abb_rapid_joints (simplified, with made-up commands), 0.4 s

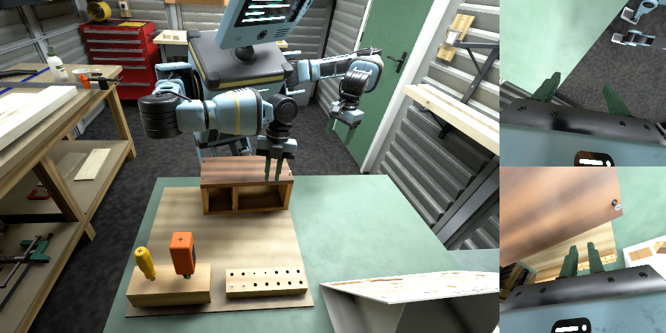R joints 129 23 -93 104 -93 96 -66, 501 -91 986, 21 -16 -97, 56 83 -2, 19. L joints 144 58 -106 123 -75 89 -25, 417 261 997, 0 0 -100, -100 -5 0, 80. Torso joints 393. Base. Camera 941 -423 1461, -68 39 -63, 47 88 4
T_ROB_R: MoveAbsJ [129.3,23.2,-92.8,103.9,-92.8,96.3,-66.4], v10, fine, tool0;
T_ROB_R: g_MoveTo 19.2;
T_ROB_L: MoveAbsJ [144.2,58.1,-105.9,122.6,-74.8,88.6,-25.0], v10, fine, tool0;
T_ROB_L: g_MoveTo 79.6;
Set_torso [393.2];
Set_base [0.0,0.0,0.0];

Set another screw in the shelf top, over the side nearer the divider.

T_ROB_R: MoveAbsJ [126.7,30.1,-96.6,94.7,-100.1,93.4,-74.6], v300, fine, tool0;
T_ROB_L: MoveAbsJ [144.2,58.1,-105.9,122.6,-74.8,88.7,-25.0], v10, fine, tool0;
Set_base [-0.1,0.0,0.0];
